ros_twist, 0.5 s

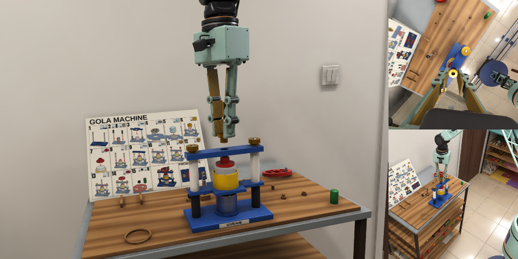R 780 -104 1139, 0 1 -100, -98 -20 0, 29. Base. Camera 144 268 1270, 90 -41 -18, -42 -90 -6

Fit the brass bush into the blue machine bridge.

twist: {linear: {x: 0.000, y: -0.001, z: -0.021}, angular: {x: 0.00, y: 0.00, z: 0.00}}
gripper: {position: 0.021}
cmd_vel: {linear: {x: 0.000, y: 0.000}, angular: {z: 0.000}}
